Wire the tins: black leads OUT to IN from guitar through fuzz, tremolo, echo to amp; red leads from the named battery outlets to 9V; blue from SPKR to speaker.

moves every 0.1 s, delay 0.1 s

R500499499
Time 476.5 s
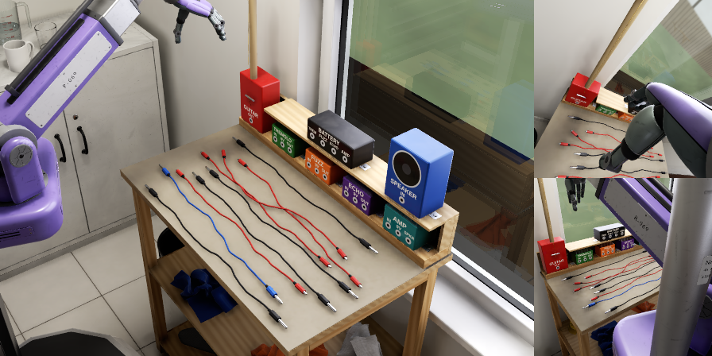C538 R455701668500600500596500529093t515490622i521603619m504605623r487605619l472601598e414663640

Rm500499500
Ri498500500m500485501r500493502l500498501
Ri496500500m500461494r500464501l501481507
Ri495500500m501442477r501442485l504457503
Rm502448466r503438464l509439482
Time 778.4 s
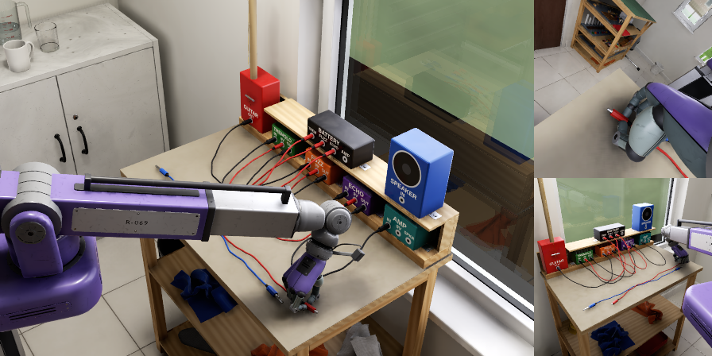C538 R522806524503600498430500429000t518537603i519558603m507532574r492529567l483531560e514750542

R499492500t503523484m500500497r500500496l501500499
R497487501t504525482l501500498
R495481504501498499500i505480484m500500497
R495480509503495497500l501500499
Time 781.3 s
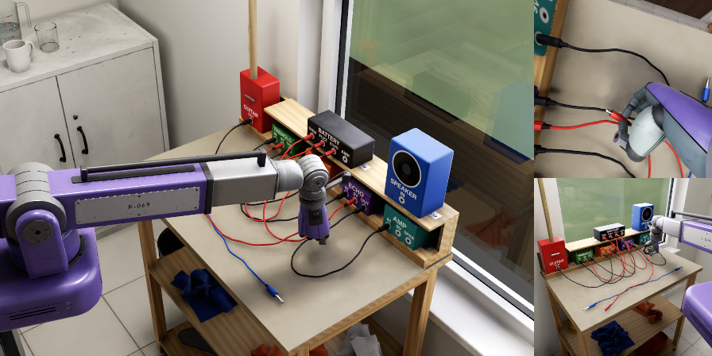C538 R532793581496572569515569429000t517538604i519556603m507533570r492529564l483531557e502735557

B502493500
B505481500
B509466500
B512454501
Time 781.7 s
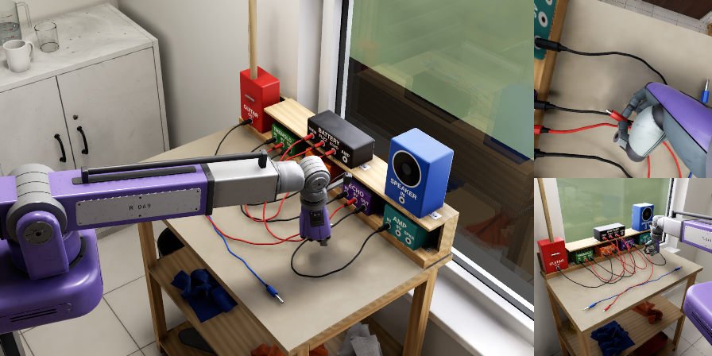C538 R533793579497572569515568429000t517538604i519556603m507533570r492529564l483531557e504735554

B514446501
B515442501
B515441500
B514445500
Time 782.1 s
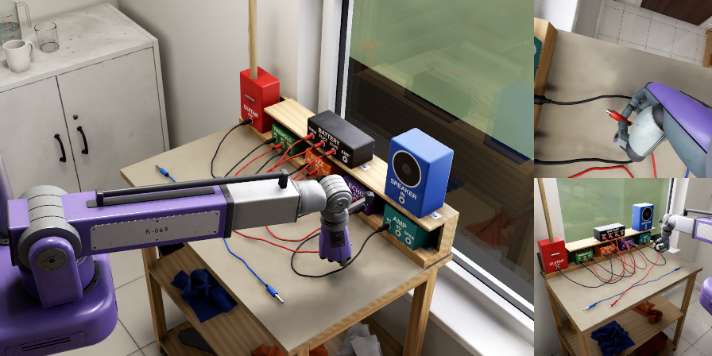C538 R545793559496572569515569429000t517538604i519556603m507533570r492529564l483531557e516735535

B513451500
Rt505524479i505480484 B510460501
B507473500
B503488500
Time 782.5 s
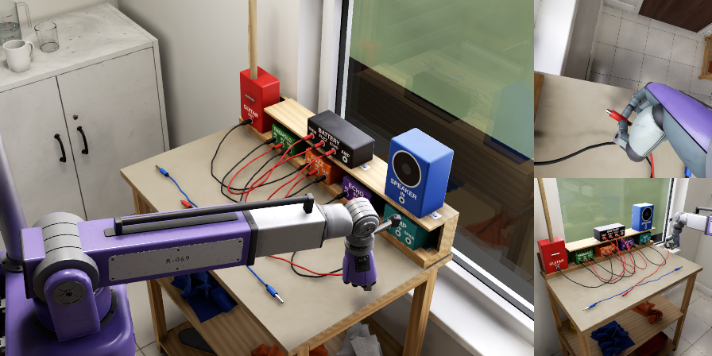C538 R557794540496572569515569429000t517538604i519556603m507533570r492529564l483531557e527735517

hold
hold
hold
hold
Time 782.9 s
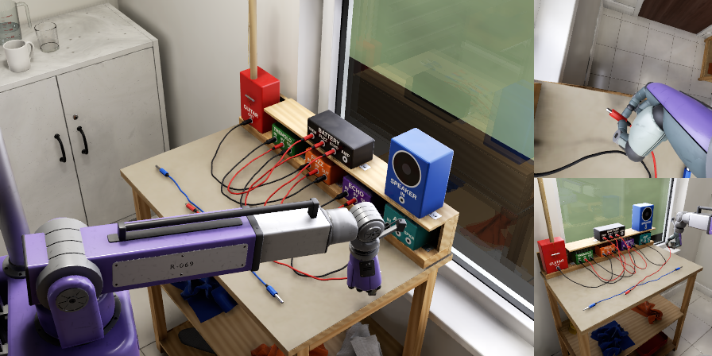C538 R558793538496572569515569429000t518538604i519556603m507533570r492529564l483531557e528735514

hold
hold
R500498504502498500500
R500497510504495501500
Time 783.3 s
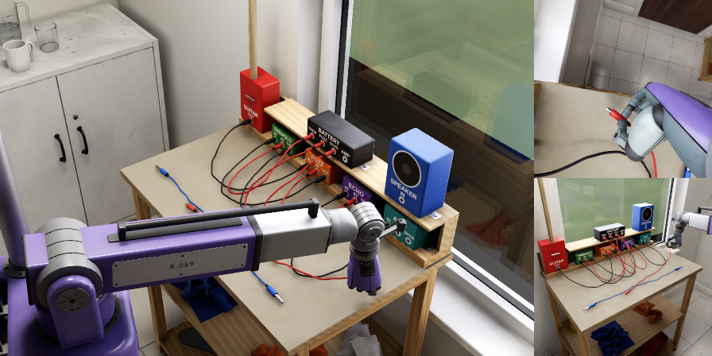C538 R558793538496572569515569429000t519538604i519556603m507533570r492529564l483531557e528735514

R500496516506492501500
R500495520508490502500
R501494523510488503500
R501493525511487503500
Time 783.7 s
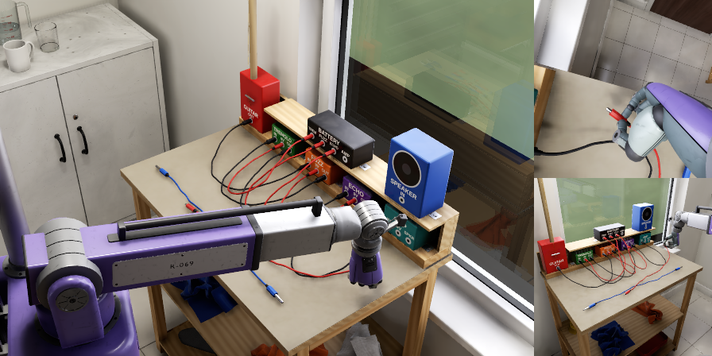C538 R558792545488567573521574436000t519538604i519556603m507533570r492529564l483531557e531735516

R501494526511486504500
R502495525511486505500
R506498521510488505500
R508501516508490504500
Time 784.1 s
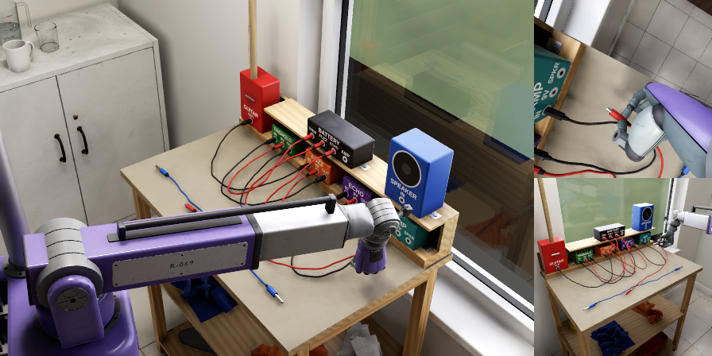C538 R558790555470554578527584452000t519538604i519556603m507533570r492529564l483531557e539736519

R510505511505494502500
R510506508503497501500
R506503504
hold
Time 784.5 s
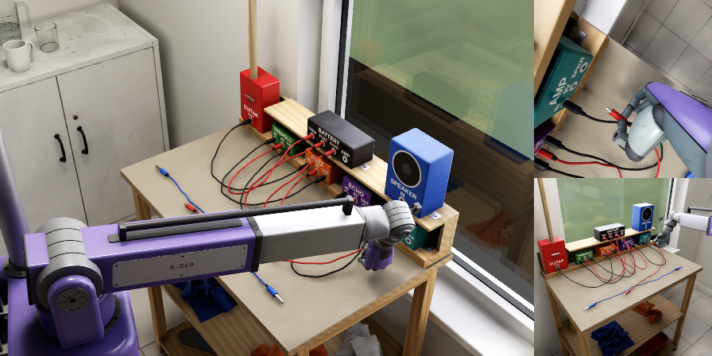C538 R561791561460547579528588462000t519538604i519556603m507533570r492529564l483531557e547740522

hold
hold
hold
R504500502500498501500
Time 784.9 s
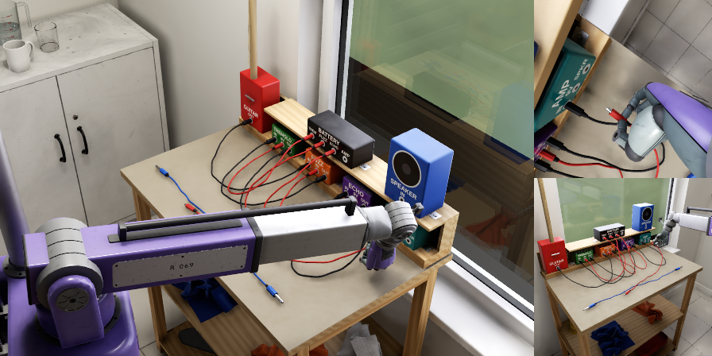C538 R562792562460546579528588462000t519538604i519556603m507533570r492529564l483531557e548740522

R508501504501496503500
R512501507502495504500
R514501508502495503500t503524478
R515500509501496502500
